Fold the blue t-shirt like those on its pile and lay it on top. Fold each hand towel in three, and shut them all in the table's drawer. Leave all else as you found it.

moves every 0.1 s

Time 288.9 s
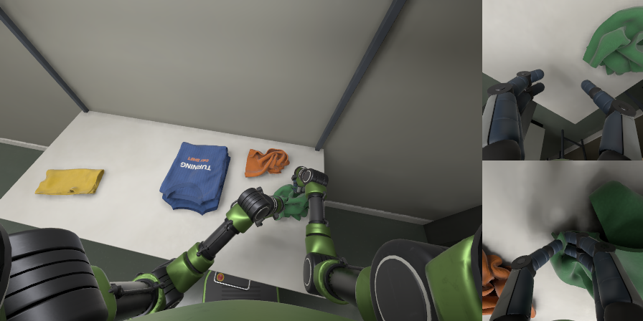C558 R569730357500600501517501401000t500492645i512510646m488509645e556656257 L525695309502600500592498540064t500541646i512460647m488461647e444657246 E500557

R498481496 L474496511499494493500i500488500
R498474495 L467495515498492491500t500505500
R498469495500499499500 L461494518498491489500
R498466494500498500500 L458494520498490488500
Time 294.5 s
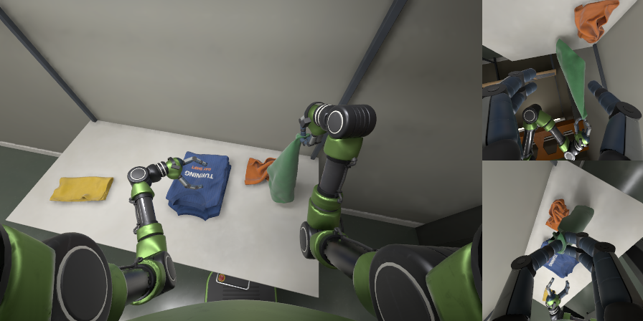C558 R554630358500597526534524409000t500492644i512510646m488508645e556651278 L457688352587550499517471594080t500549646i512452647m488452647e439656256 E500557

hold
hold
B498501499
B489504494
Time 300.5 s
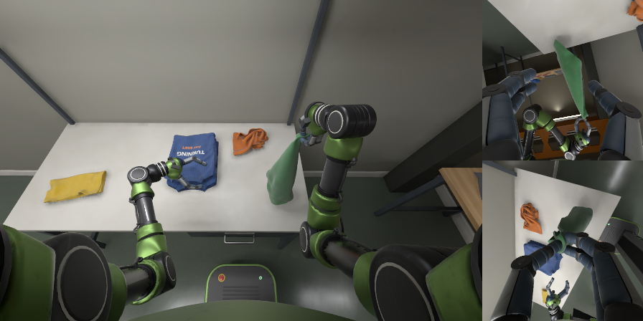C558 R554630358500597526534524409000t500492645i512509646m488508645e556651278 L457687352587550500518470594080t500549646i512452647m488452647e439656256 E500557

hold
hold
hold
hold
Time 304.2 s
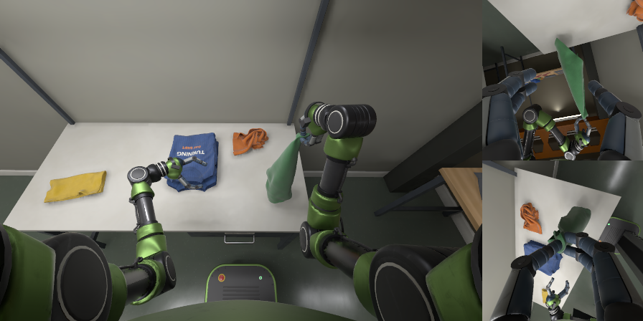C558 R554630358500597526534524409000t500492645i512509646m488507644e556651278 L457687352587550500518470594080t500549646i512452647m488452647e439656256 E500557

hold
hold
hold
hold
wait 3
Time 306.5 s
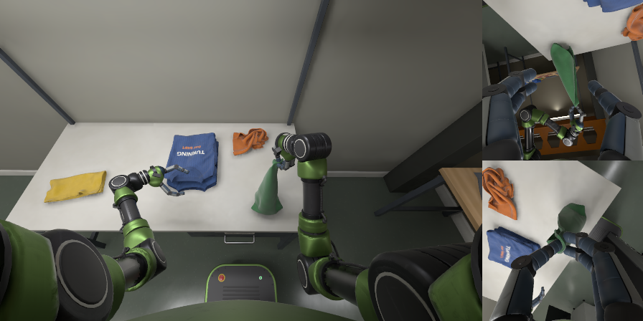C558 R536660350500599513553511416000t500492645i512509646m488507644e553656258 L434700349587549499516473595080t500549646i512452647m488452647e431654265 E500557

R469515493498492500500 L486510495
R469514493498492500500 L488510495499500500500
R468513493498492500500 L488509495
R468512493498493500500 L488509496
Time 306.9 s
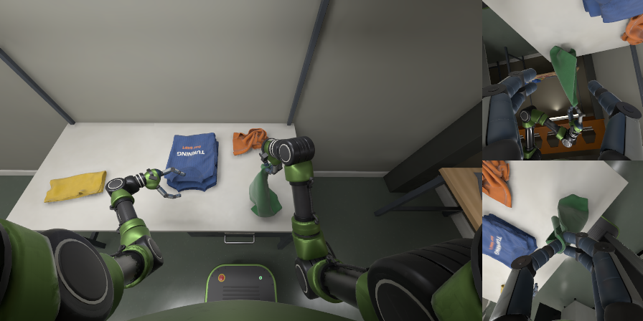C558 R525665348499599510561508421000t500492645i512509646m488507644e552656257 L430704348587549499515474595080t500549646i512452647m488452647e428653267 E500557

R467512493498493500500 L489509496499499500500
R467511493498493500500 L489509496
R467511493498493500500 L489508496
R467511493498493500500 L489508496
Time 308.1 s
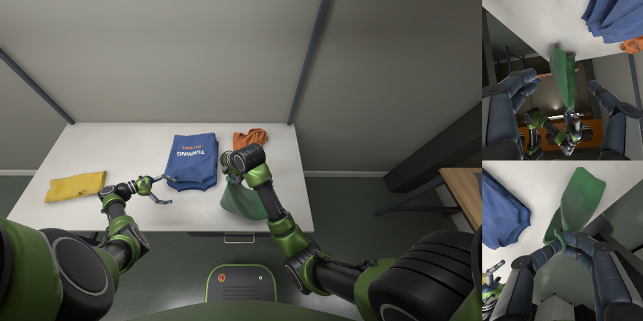C558 R491677343500600502578501437000t500492644i512509646m488507644e545655261 L418714345588547499514476596080t500549646i512452647m488452647e418649274 E500557

R471510494498494501500 L491508496
R475508495499495501500 L492506496
R481507495499496501500 L494505497500500500500
R487505496 L496503497
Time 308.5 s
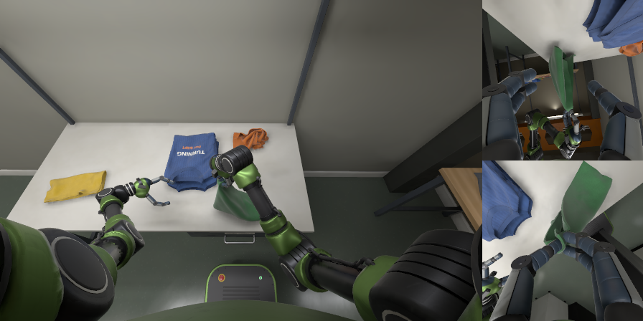C558 R481681341500600501582500442000t500492644i512509646m488507644e542654263 L415716344588547499513477596080t500549646i512452647m488452647e414647276 E500557

R493502497500498500500
R497500498500499500500
L501499499
hold
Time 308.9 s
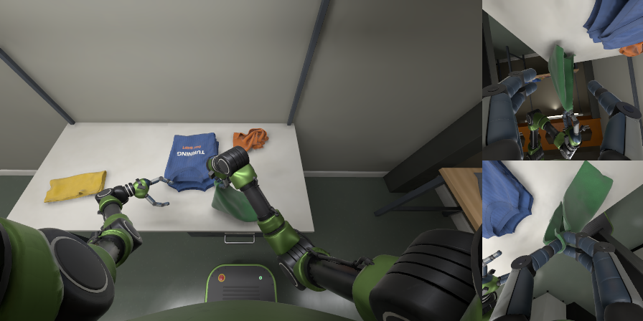C558 R479681341500600500583500444000t500492644i512509646m488507644e541654264 L414717344588547499513477596080t500549646i512452647m488452647e413646276 E500557

hold
hold
hold
R502499499 L502499499
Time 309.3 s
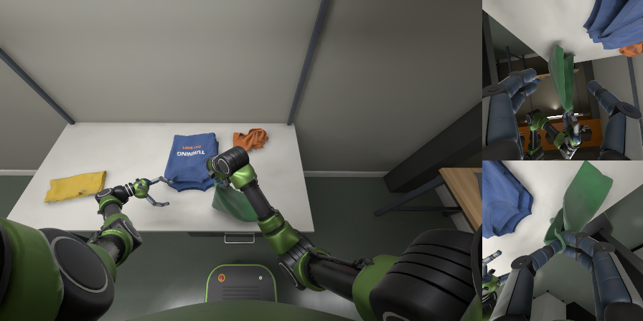C558 R479681341500600500583500444000t500492644i512509646m488507644e541654264 L414717344588547499513477596080t500549646i512452647m488452647e413646277 E500557

R503499499
hold
L502498499
hold
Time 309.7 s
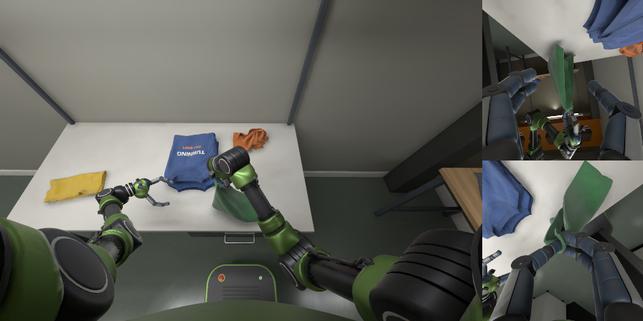C558 R480681341500600500583500444000t500492644i512509646m488507644e541654264 L414717344588547499513477596080t500549646i512452647m488452647e413646276 E500557

hold
hold
hold
hold
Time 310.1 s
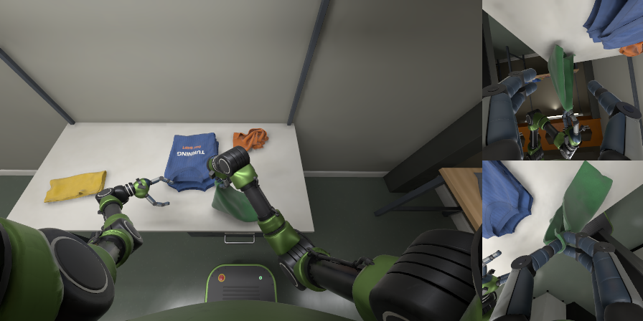C558 R480681341500600500583500444000t500492644i512509646m488507644e541654264 L414717344588547499513477596080t500549646i512452647m488452647e414646276 E500557

hold
hold
hold
hold
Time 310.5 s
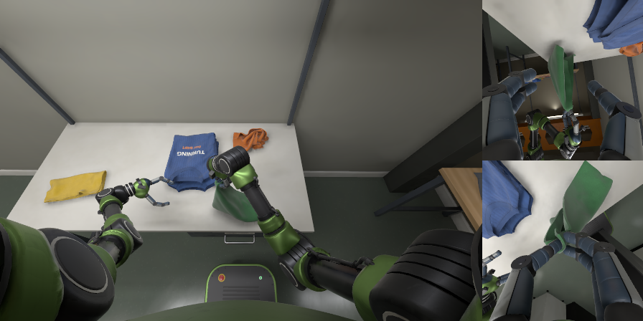C558 R480681341500600500583500444000t500492644i512509646m488507644e541654264 L414717344588547499513477596080t500549646i512452647m488452647e414646276 E500557

hold
hold
hold
hold
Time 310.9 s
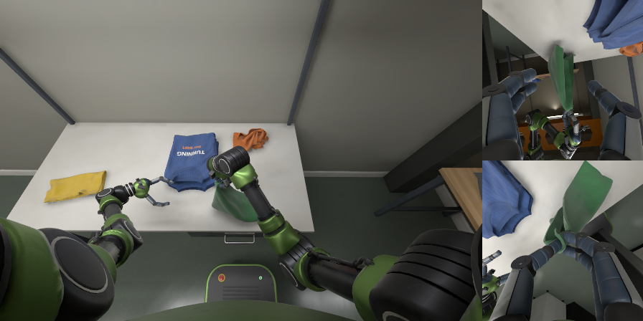C558 R480681341500600500583500444000t500492644i512509646m488507644e541654264 L414717344588547499513477596080t500549646i512452647m488452647e414646276 E500557

hold
hold
hold
hold
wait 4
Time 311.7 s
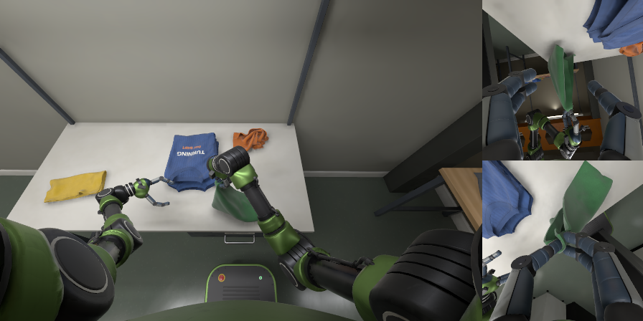C558 R480681341500600500583500444000t500492644i512509646m488507644e541654264 L414717344588547499513477596080t500549646i512452647m488452647e414646276 E500557

L508503498t500497500i500503500m500503500
L516508498500500501500t500495500i500504500m500504500
L528515497500500503500t500495500i500504500m500504500
L537520498500500504500t500499500i500501500m500501500
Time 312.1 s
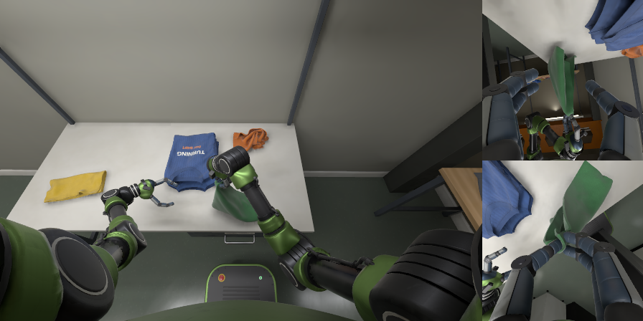C558 R480681341500600500583500444000t500492644i512509646m488507644e542654264 L420720344588548499514477596072t500544646i512456647m488455647e416648275 E500557

L542523497500500504500t500493500i500506500m500506500
L544524497500500504500t500499500i500502500m500503500
L544525497500499504500t500494500i500504500m500504500
L544525497500499504500t500502500i500499500m500499500
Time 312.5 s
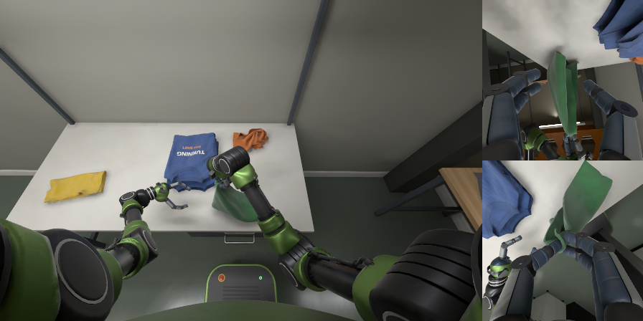C558 R480681341500600500583500444000t500492644i512509646m488507644e541654264 L434729343585552499515478597064t500540646i512459647m488459647e424651271 E500557

L544524498501499504500m500499500
L544523498501500504500i500499500
L546521498
L547519498
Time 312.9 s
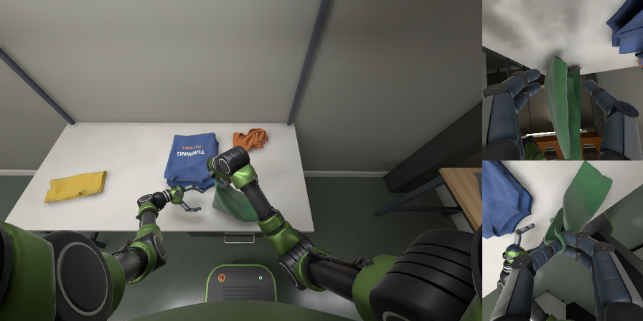C558 R479681341500600500583500444000t500492644i512509646m488507644e541654264 L449737343583555499516478596068t500543646i512458647m488458647e431653269 E500557

L548518497
L546516498
L540513498
L531509498
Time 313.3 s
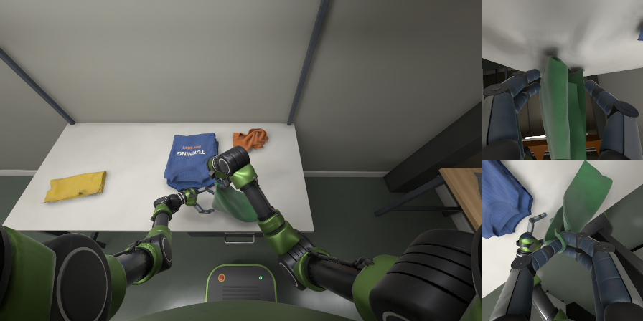C558 R479681341500600500583500444000t500492644i512509646m488507644e541654264 L464742342583556499516478596068t500543646i512458647m488458647e435654268 E500557

L519505498
L509502498
hold
hold
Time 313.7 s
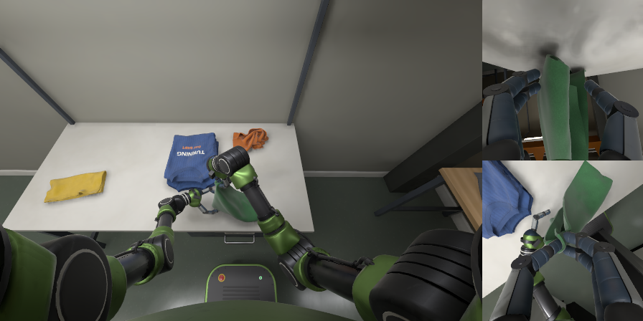C558 R479681341500600500583500444000t500492644i512509646m488507644e541654264 L467744342583556499515478596068t500543646i512458647m488458647e437654268 E500557

hold
Lt500496500i500504500m500504500
Lt500495500i500505500m500505500
Lt500495500i500505500m500505500
Lt500495500i500505500m500505500
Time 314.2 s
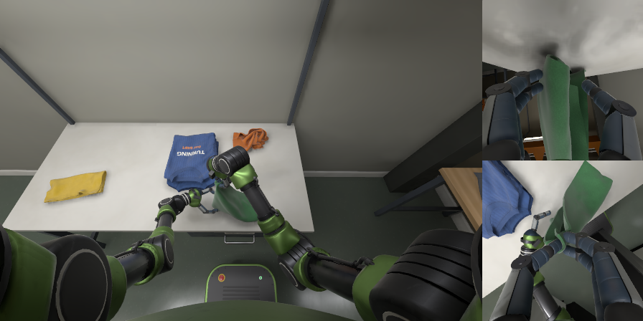C558 R479681341500600500583500444000t500492644i512509646m488507644e541654264 L467744342583556499515478596058t500538646i512463647m488463647e437654268 E500557

Lt500495500i500505500m500505500
Lt500495500i500505500m500505500
Lt500495500i500505500m500505500
Lt500495500i500505500m500506500
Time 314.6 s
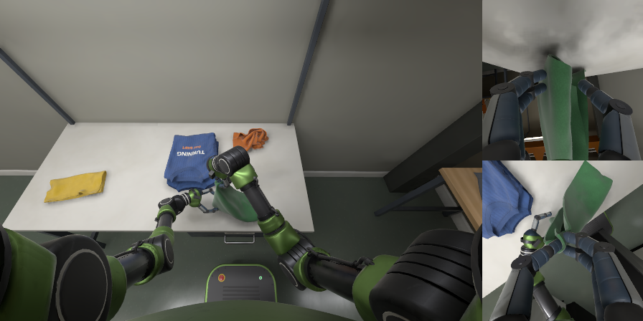C558 R479681341500600500583500444000t500492644i512509646m488507644e541654264 L467744342583556499515478596047t500532646i512468647m488468647e437654268 E500557

Lt500495500i500506500m500506500
Lt500495500i500506500m500506500
Lt500495500i500506500m500506500
Lt500495500i500506500m500506500
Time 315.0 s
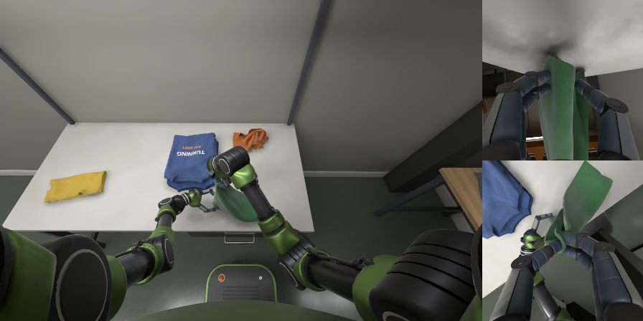C558 R479681341500600500583500444000t500492644i512509646m488507644e541654264 L467744342583556499515478596034t500526646i512475647m488476647e437654268 E500557

Lt500495500i500506500m500506500
Lt500495500i500506500m500506500
Lt500495500i500506500m500506500
Lt500495500i500506500m500506500
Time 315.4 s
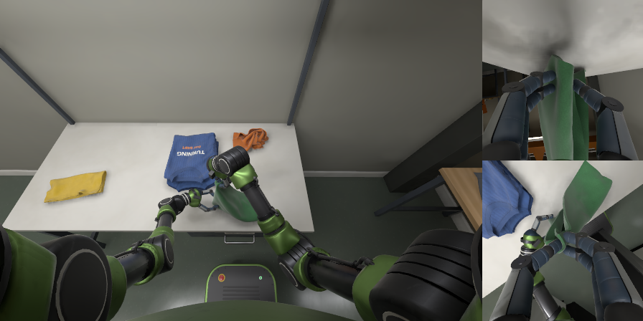C558 R479681341500600500583500444000t500492645i512509646m488507644e541654264 L467744342583556499515478596021t500520646i512482647m488483647e437654268 E500557

Lt500495500i500506500m500506500
Lt500495500i500506500m500506500
Lt500495500i500506500m500506500
Lt500495500i500506500m500506500
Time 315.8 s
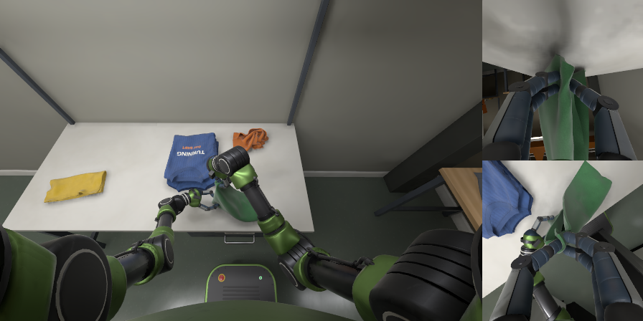C558 R479681341500600500583500444000t500492645i512509646m488507644e541654264 L467744342583556499515478596008t500514646i512489647m488489647e437654268 E500557

Lt500494500i500506500m500506500
Lt500494499i500507499m500507499
Lt500493499i500507499m500507499
Lt500498499i500508499m500508499
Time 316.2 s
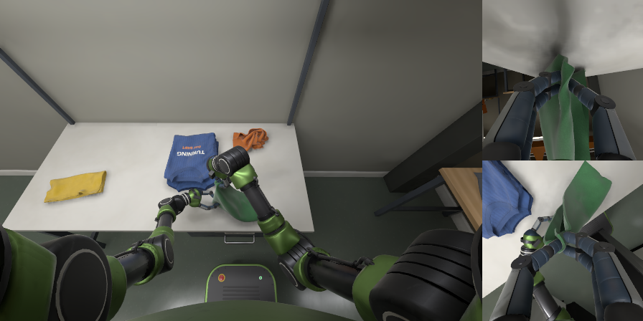C558 R479681341500600500583500444000t500492645i512509646m488507644e541654264 L467744342583556499515478596003t500513647i512492648m488492648e437654268 E500557

Lt500496498i500504498m500504498
Lt500484493i500513494m500513494
Rm500483492 Lt500473486i500520489m500520489
Lt500467480i500525485m500526485
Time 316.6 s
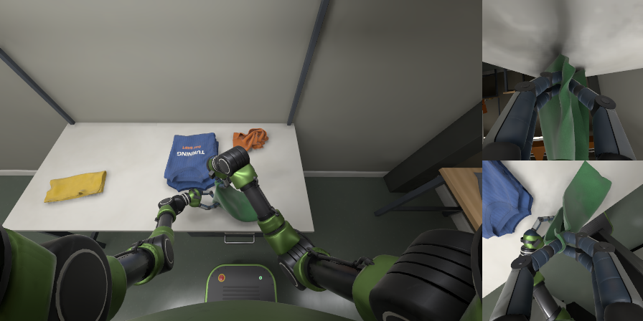C558 R479681341500600500583500444000t500492645i512509646m488507644e541654264 L467744342583556499515478596001t500512646i512494647m488494648e437654268 E500557

Lt500468481i500525486
hold
hold
hold
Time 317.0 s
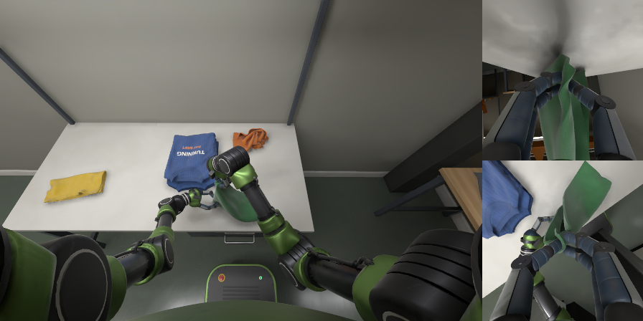C558 R479681341500600500583500444000t500492645i512509646m488507644e541654264 L467744342583556499515478596001t500512646i512494647m488494647e437654268 E500557

hold
hold
hold
hold
hold
